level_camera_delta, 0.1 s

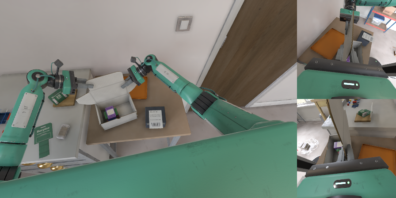R -146 642 500, -80 46 -39, -43 2 90, 6. L -293 562 446, 79 53 31, 38 -1 -93, 19. Base. Head -11 57. Camera 836, 0 84 54, 100 0 0

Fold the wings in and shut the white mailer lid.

R501502499500499501494 L463493495500494500488 B500500500 E500500
